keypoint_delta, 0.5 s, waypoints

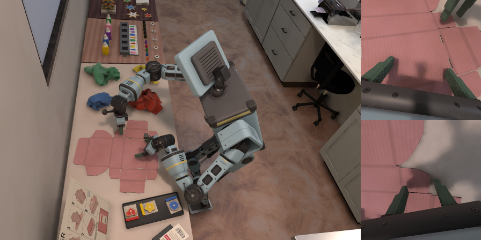R -182 1355 1066, 2 100 -9, -26 9 96, 56. L -41 1350 935, -62 75 25, 38 1 92, 110. Base. Camera 1382, 10 75 65, 99 -13 0

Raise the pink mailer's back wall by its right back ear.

R499517498502500501501500500 L500525500500499501500499501 B500500500
